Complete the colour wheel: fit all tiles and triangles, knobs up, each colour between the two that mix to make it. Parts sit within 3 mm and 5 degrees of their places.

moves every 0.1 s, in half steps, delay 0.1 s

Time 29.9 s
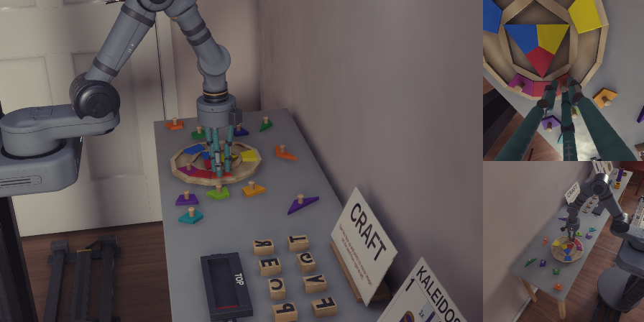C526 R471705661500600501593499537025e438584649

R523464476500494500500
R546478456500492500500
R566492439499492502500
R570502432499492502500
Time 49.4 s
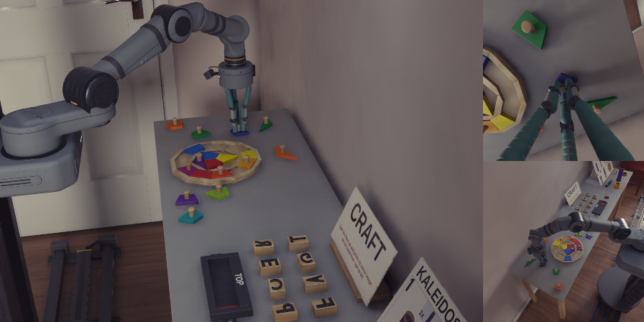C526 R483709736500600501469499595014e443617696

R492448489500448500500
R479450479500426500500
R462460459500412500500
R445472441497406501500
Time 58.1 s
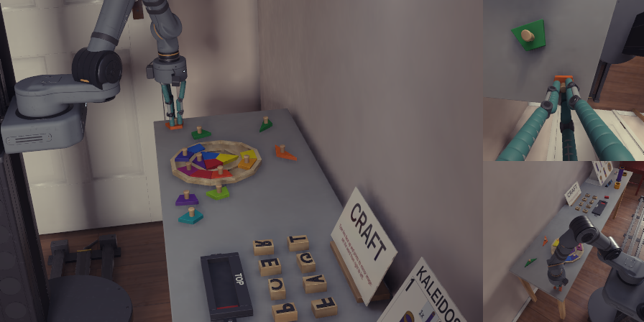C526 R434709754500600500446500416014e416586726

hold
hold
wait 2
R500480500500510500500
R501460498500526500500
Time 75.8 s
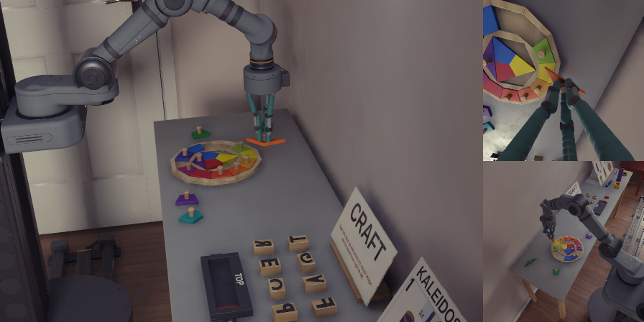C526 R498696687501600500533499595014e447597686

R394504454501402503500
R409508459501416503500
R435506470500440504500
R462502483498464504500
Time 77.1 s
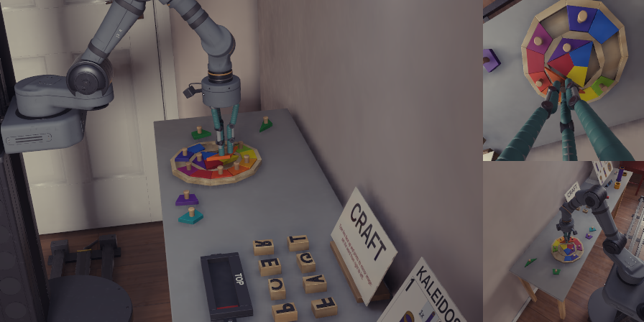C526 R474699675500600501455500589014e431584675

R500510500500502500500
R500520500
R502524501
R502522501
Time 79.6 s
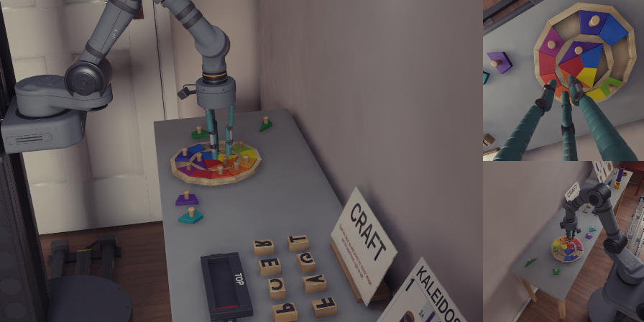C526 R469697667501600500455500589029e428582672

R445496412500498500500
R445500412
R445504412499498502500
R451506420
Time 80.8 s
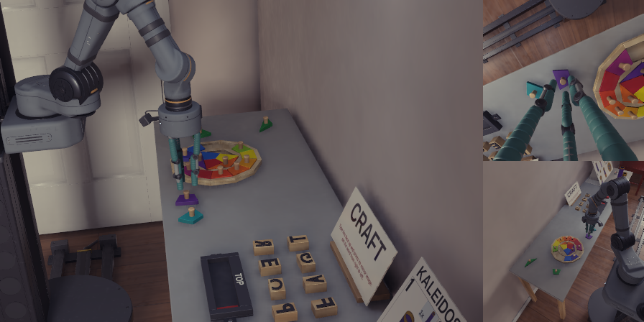C526 R449700634500600500454500589029e415580649

hold
R500500500
hold
R500502500
R501512498
R501524498500500500493
R501532498
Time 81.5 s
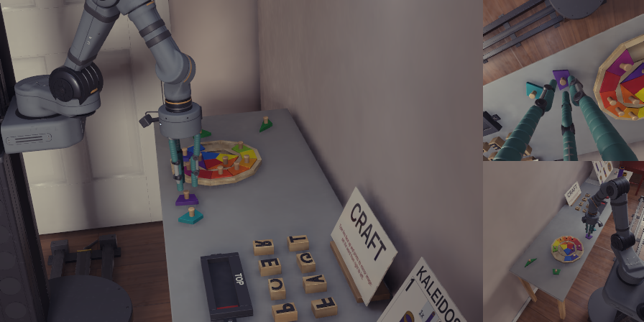C526 R449701634500600500454500589030e416581649

R500534500
R499528502
R500520500
R500510500
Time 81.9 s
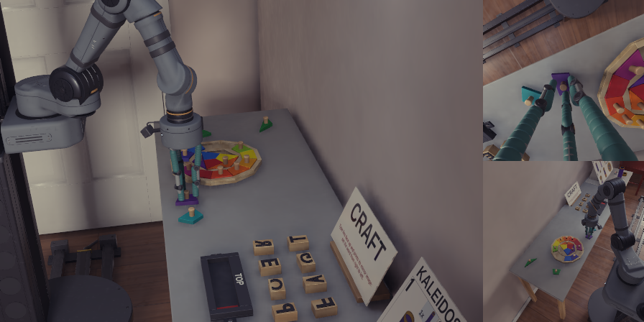C526 R449708633500600500454500589028e421584647

hold
R500502500500500500478
hold
hold
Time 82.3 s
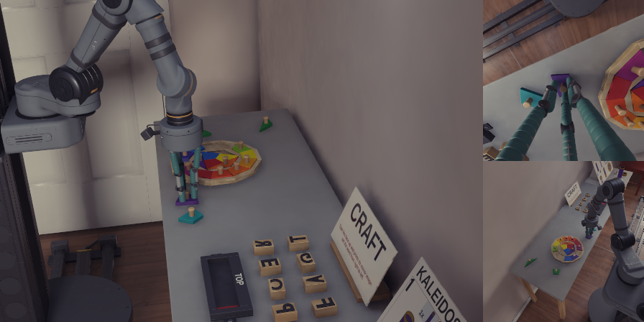C526 R450709633500600500454500589019e422585646

hold
hold
hold
hold
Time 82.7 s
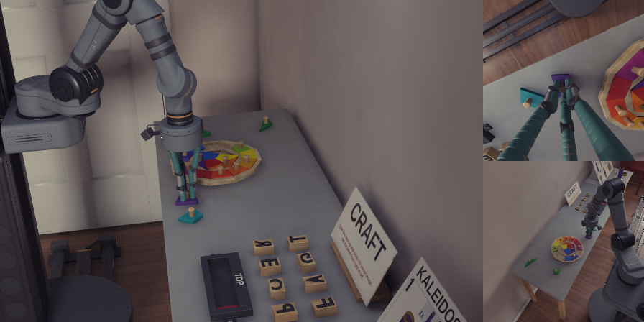C526 R449709633500600500454500589014e422585646

hold
R500480500500508500500
R499458502500520500500
R498448513502540501500
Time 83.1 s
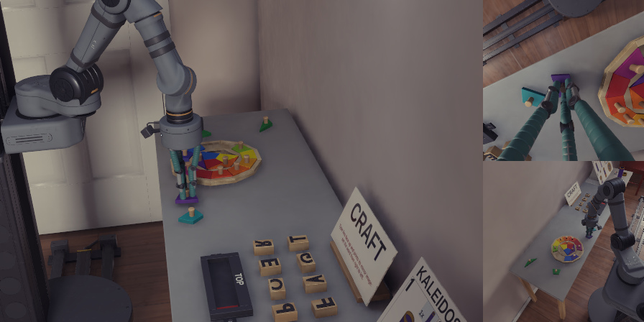C526 R449706633501600500458500591014e420584647

R499452529502558501500e468476529
R497462555499570502500
R492472579499574502500
R490484596500574500500
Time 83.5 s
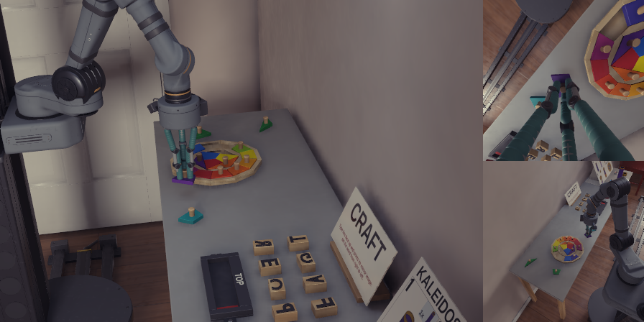C526 R449697642500600500502500600014e413578654

R489494602500576500500
R489500602502576501500
R490504600502574501500
R492506592502568501500
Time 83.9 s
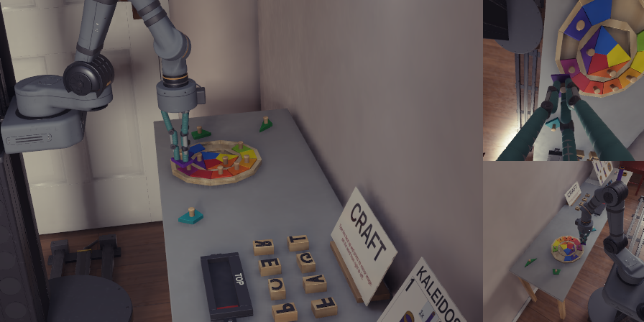C526 R446695664501600500555499584014e411575669

R492506579502558501500
R495504555502542501500
R497500532500526500500
R499504515500512500500
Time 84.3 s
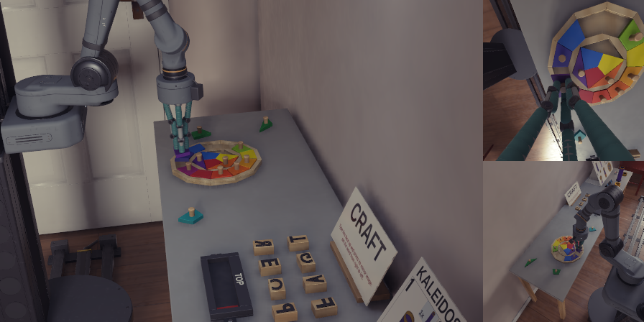C526 R444696680500600500583500556014e411574682

R498508504
R500508500
R501506498
R500504500
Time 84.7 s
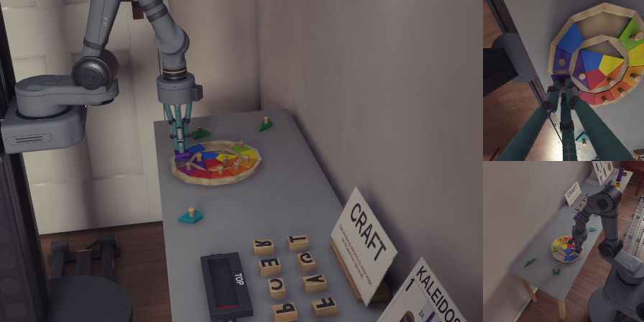C526 R444698680500600500584500555014e412574683

R500502500
hold
hold
R498512499500498500500e513504484
R499524497e523510471
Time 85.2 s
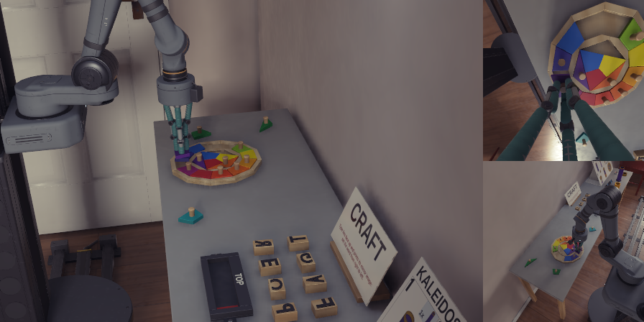C526 R444698680500600500584500555014e413574683

R499528497e523514476
R498524499503498499500e521512486
R499518502e517510493
R500516500500500500500e516508495
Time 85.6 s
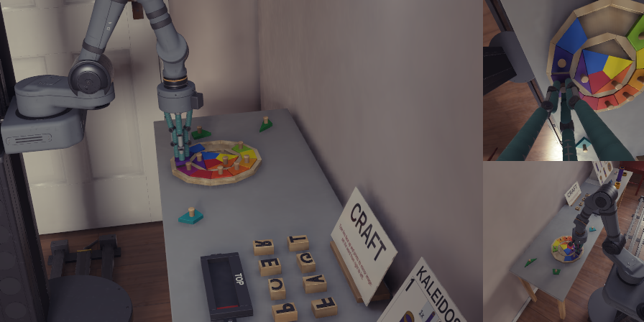C526 R444704680500600500583500556014e418577678

R501514498e513508496
R500512500
hold
R500502500
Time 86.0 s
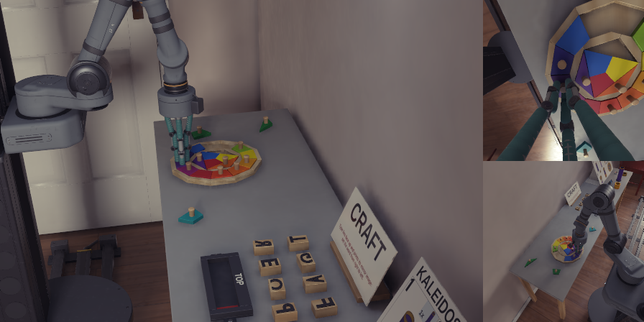C526 R444707680500600501583500556014e421579678

hold
hold
R500502500500500500511
hold
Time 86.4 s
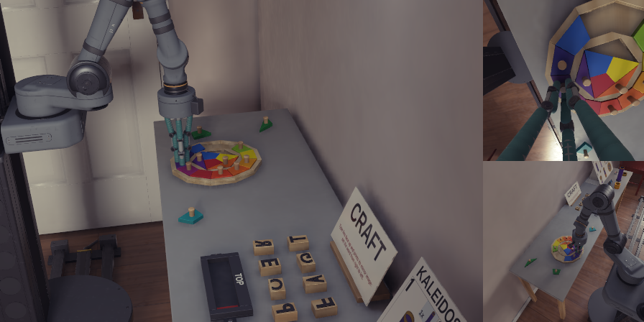C526 R444707680500600500583500556014e422579678

hold
hold
hold
hold
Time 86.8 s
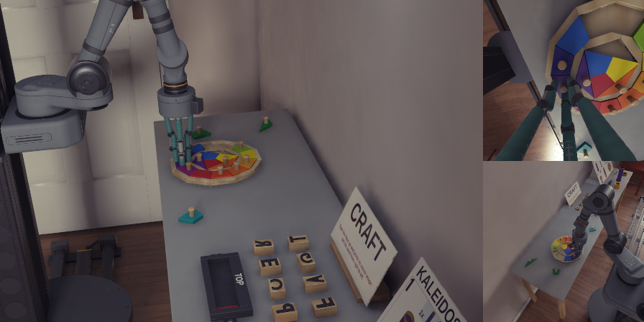C526 R444707680500600500583500556024e421579678

hold
hold
R500482500500500500505
R500462496e455482487
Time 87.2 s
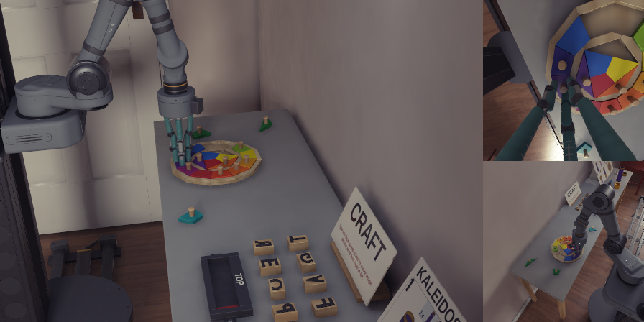C526 R444706680500600501583500556024e421579678

R502456483500498500500e450484475
R502462465e459490466
R510476436500498500500e476496454
R515486407500498500500e491504442
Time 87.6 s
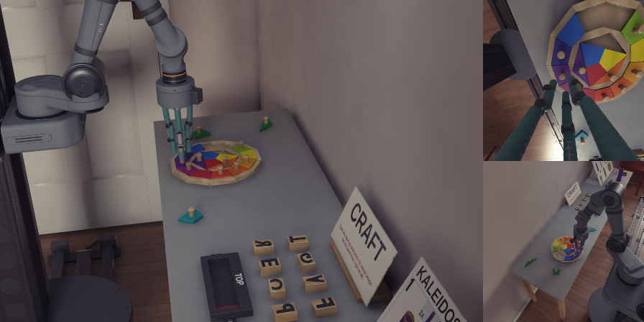C526 R445698675501600500582499557030e412575673

R513494388
R514496382500498500500
R514498382500496500500
R515500380
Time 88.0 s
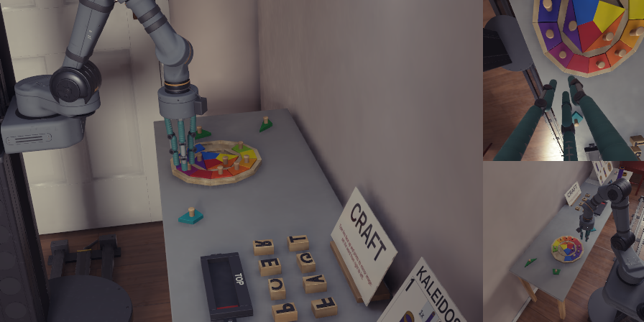C526 R448696650500600501581499558030e411577659

R516504378498498499500
R517506381498498499500
R514508391498498499500
R512508408498498499500
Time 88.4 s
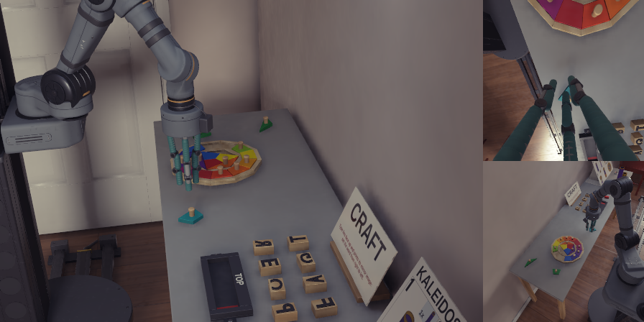C526 R452697624500600502580499560030e413582644

R508506435
R505506462
R504508484
R502510496
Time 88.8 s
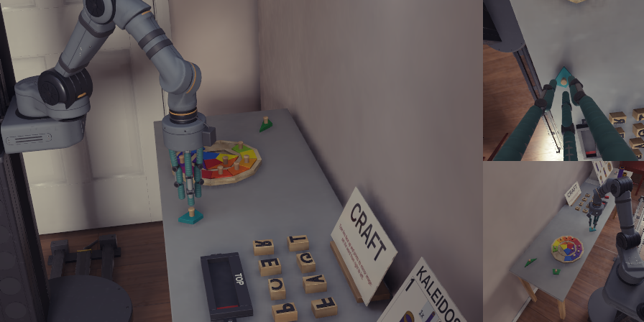C526 R454699612500600501580499560030e416587635

R500508500
R500504500
hold
hold
R500514500
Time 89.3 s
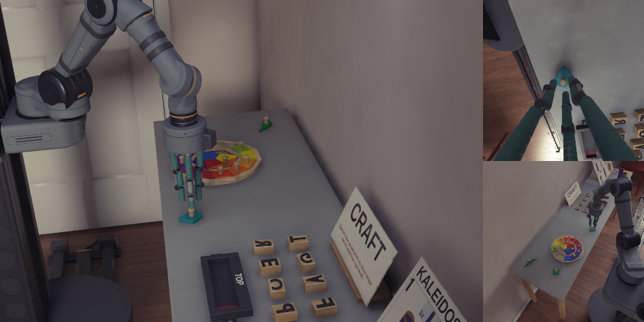C526 R454700612500600501580499560030e416587635

R501528498500500500493
R501534498
R500534500
R500528500
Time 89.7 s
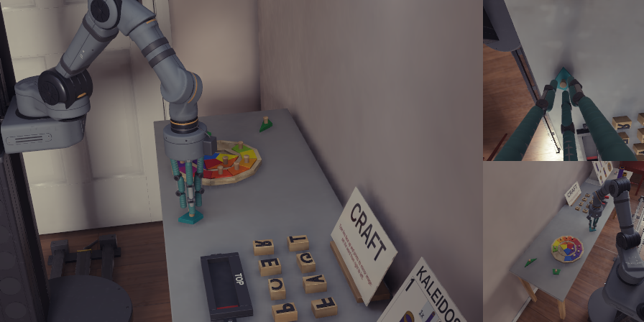C526 R454706611500600501580499560023e419590633

R500520500
R500510500
hold
hold
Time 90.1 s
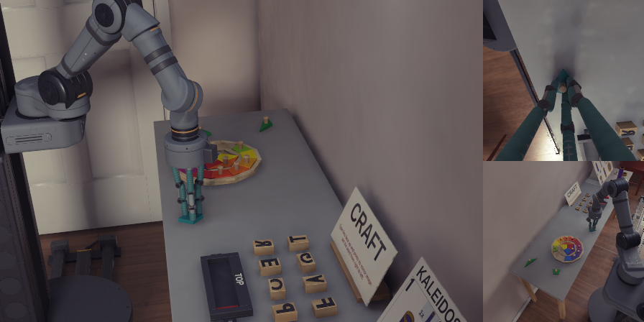C526 R454709611501600500580499560022e420591632

R499504502500500500490
R499504502500500500490
R499504502502498501490
R500504500502498501481
hold
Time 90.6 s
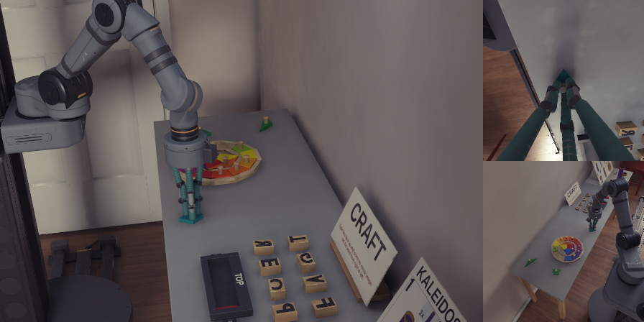C526 R454709611501600500579499561015e420591632

hold
hold
hold
R500482500500504500500
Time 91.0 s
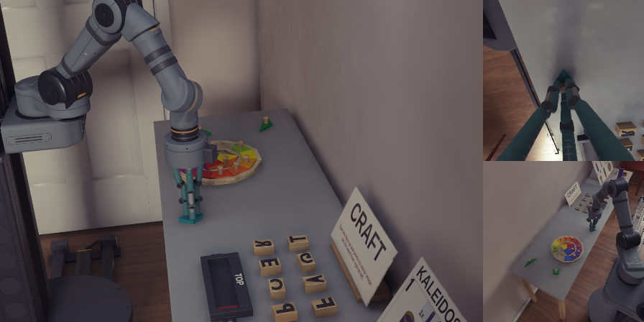C526 R454709611500600500579499561014e420591632

R499460502500508500500
R499450515500512500500
R504450533500518500500
R510462565499522502500
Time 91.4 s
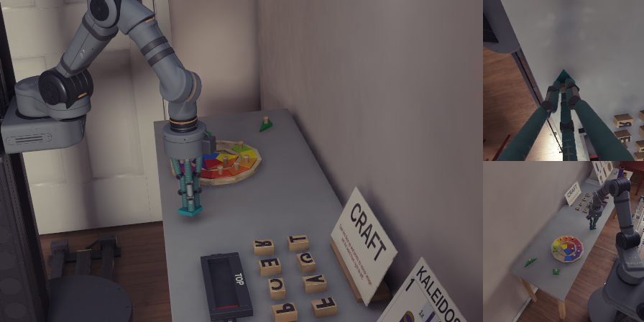C526 R454702612501600500582499557014e417587635

R513472596501522503500
R513484614501522503500
R513490618500524500500e503482566
R514496619500524500500
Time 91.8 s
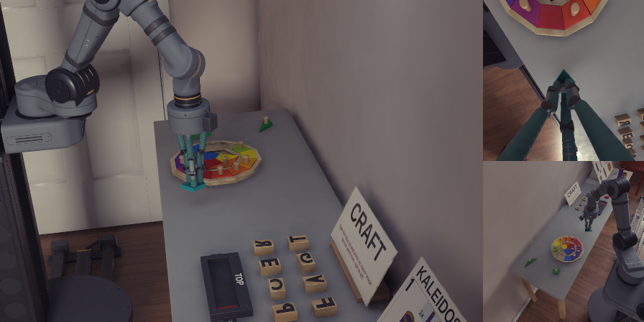C526 R456696631500600500591500542014e416581648

R513496621502524501500
R515498622502524501500
R514500623502524501500
R513502621501524498500
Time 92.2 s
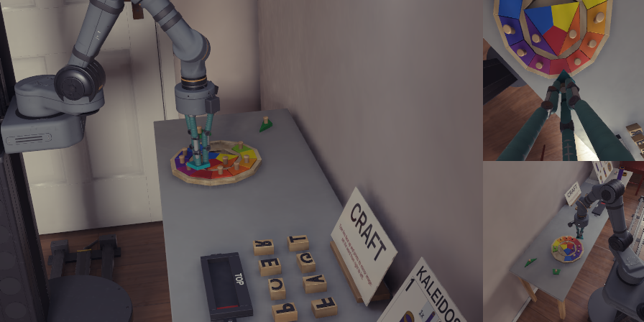C526 R459695661500600500597500523014e419578667

R513504618501524498500
R514506619502522501500
R514506619502522501500
R513506609500522500500
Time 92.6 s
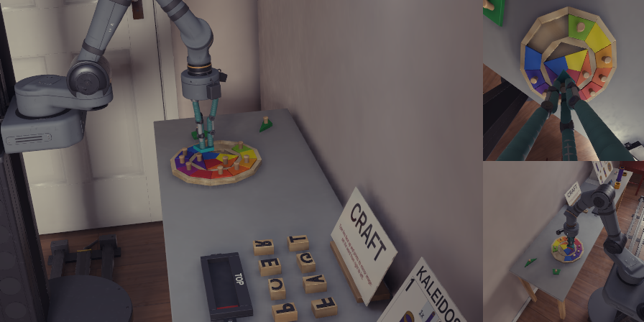C526 R461696684500600500600500508014e421578680

R510504592501518498500
R506502564503514499500
R505500538503508499500
R503504517
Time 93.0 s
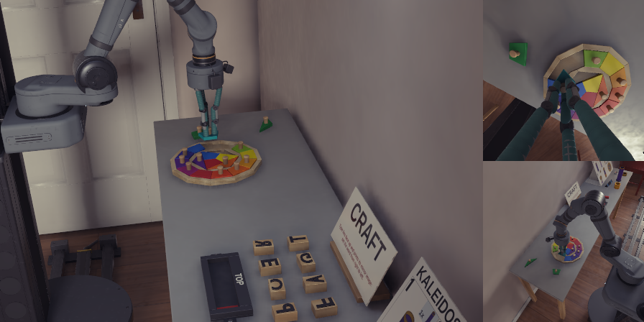C526 R463697704500600500600500494014e424579693

R502508505
R500508500
R501506498
hold
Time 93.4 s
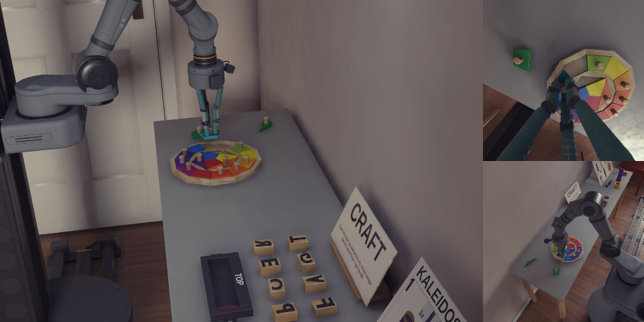C526 R463698707500600501600500493014e425580694

R500502500
hold
hold
hold
R500512500
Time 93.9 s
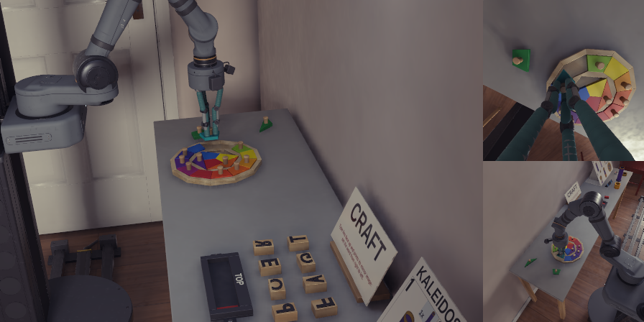C526 R463698707500600501600500493014e426580694

R498524499500502500500
R500526500
R500522500
R500518500
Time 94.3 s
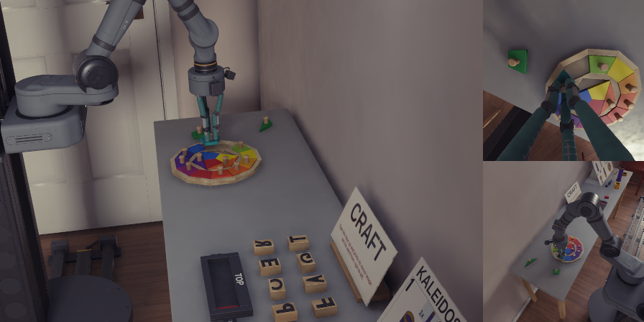C526 R463703707500600501600500492014e428582695

R500516500
R500514500
R500512500
R500510500
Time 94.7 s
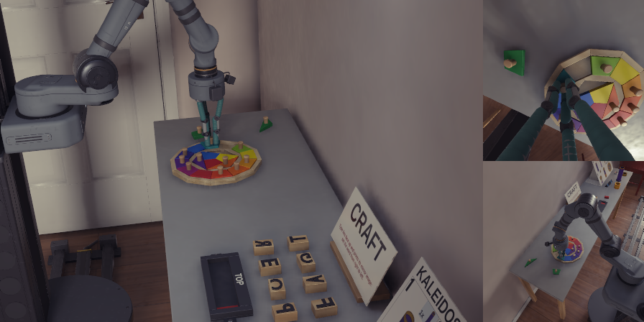C526 R463707707500600501600500492014e431584696

hold
hold
R500500500
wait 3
R500500500500500500511
hold
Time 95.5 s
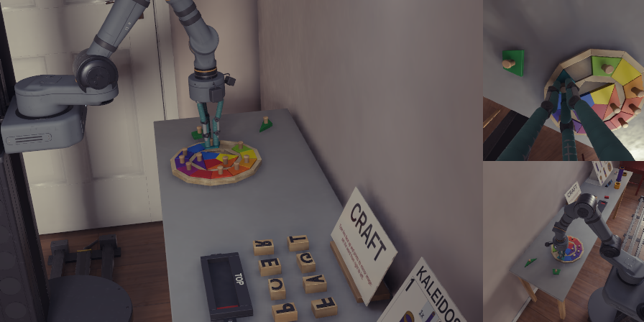C526 R463707707500600501600500492014e431584696

hold
hold
hold
hold
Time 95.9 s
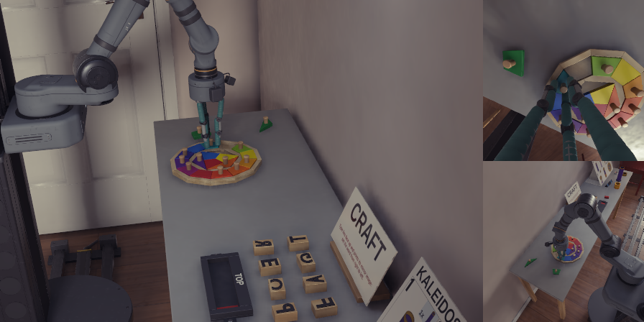C526 R463707707501600500600500492024e431584696

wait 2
R500482500500502500505
R499462502
R496456513500506500500
R488464532500510500500
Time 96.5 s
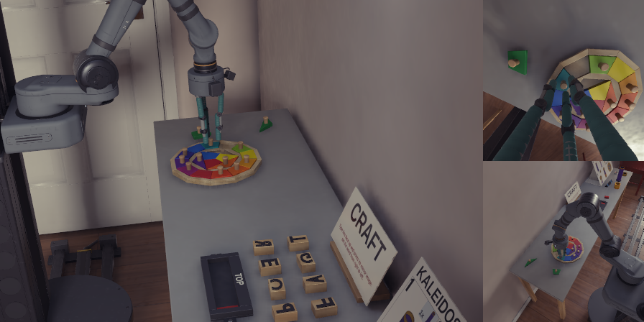C526 R463701707501600501600499491030e428582696

R481478564499510502500
R471490590499510502500
R469500598500510500500
R471504589500510500500
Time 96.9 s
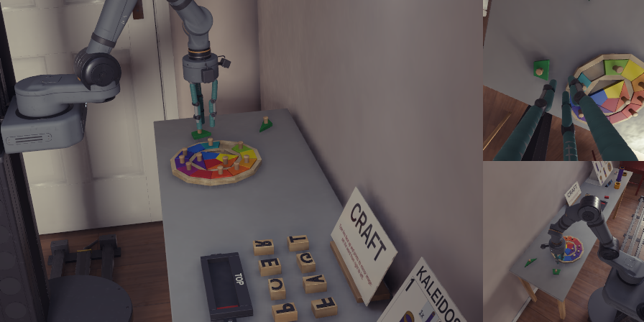C526 R458697722500600500598500483030e423579703

R480506562
R488508538500504500500
R494510517
R497510505
